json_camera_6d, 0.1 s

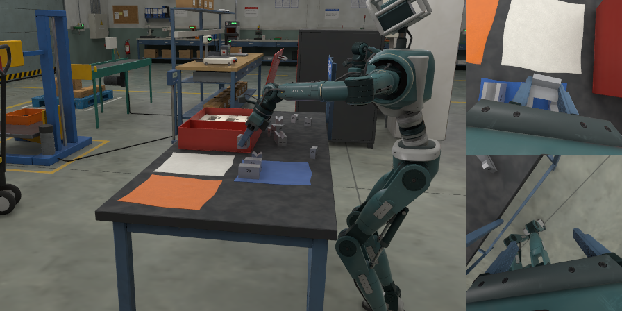R 606 -309 2222, 0 96 27, 70 -20 69, 110. L 37 -51 1624, -49 79 38, 26 -28 92, 45. Base. Camera 503, 1 -96 -28
{"right": {"position": [0.606, -0.309, 2.222], "rotation": [-0.718, -0.191, 0.669, 0.696, -0.197, 0.691], "gripper": 0.110}, "left": {"position": [0.037, -0.051, 1.624], "rotation": [-0.830, -0.553, 0.073, 0.265, -0.276, 0.924], "gripper": 0.045}, "base": [0.000, 0.000, 0.000]}

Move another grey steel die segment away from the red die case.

{"right": {"position": [0.606, -0.309, 2.222], "rotation": [-0.718, -0.191, 0.669, 0.696, -0.197, 0.691], "gripper": 0.110}, "left": {"position": [-0.014, -0.047, 1.613], "rotation": [-0.838, -0.544, 0.038, 0.223, -0.277, 0.935], "gripper": 0.035}, "base": [0.000, 0.000, 0.000]}
